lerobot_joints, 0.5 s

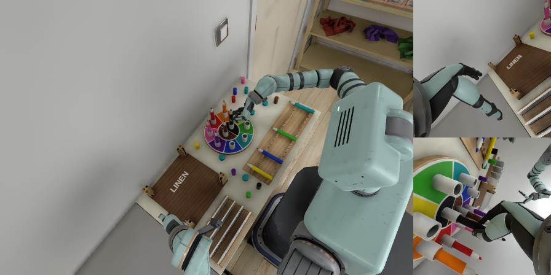R joints 41 63 -34 107 -80 45 46, 540 -152 846, 74 42 -52, -50 87 -1, 5, tips 13 27 104, 13 51 105, 5 38 53. L joints -1 94 39 138 112 -96 80, 397 328 1006, 0 0 -100, -100 0 0, 81, tips 13 10 103, 18 -89 104, 3 -90 105. Torso joints 167. Base. Camera 223 294 1684, 37 -32 -87, -80 -59 -12
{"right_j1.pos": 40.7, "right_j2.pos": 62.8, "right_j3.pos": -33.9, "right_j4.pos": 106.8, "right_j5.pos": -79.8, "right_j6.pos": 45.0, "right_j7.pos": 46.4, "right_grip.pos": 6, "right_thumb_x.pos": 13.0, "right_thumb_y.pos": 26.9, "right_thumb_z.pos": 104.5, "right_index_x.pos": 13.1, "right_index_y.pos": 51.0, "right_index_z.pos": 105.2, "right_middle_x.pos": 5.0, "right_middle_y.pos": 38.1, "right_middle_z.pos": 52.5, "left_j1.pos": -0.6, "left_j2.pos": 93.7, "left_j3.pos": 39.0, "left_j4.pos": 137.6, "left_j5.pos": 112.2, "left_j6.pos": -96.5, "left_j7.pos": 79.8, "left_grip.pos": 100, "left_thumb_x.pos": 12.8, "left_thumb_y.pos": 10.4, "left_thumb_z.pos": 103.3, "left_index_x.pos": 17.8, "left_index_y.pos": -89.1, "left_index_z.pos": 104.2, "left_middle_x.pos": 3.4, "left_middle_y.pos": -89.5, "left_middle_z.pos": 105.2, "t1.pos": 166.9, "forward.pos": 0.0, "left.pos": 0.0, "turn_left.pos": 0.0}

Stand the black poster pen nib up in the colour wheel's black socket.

{"right_j1.pos": 39.9, "right_j2.pos": 61.6, "right_j3.pos": -34.4, "right_j4.pos": 105.6, "right_j5.pos": -79.7, "right_j6.pos": 44.7, "right_j7.pos": 44.5, "right_grip.pos": 0, "right_thumb_x.pos": 13.7, "right_thumb_y.pos": 40.4, "right_thumb_z.pos": 100.3, "right_index_x.pos": 15.0, "right_index_y.pos": 39.3, "right_index_z.pos": 101.0, "right_middle_x.pos": 5.0, "right_middle_y.pos": 38.2, "right_middle_z.pos": 52.5, "left_j1.pos": -0.6, "left_j2.pos": 93.7, "left_j3.pos": 39.0, "left_j4.pos": 137.6, "left_j5.pos": 112.2, "left_j6.pos": -96.5, "left_j7.pos": 79.8, "left_grip.pos": 100, "left_thumb_x.pos": 12.8, "left_thumb_y.pos": 10.4, "left_thumb_z.pos": 103.3, "left_index_x.pos": 17.8, "left_index_y.pos": -89.1, "left_index_z.pos": 104.2, "left_middle_x.pos": 3.4, "left_middle_y.pos": -89.5, "left_middle_z.pos": 105.2, "t1.pos": 166.9, "forward.pos": -0.1, "left.pos": 0.0, "turn_left.pos": 0.0}
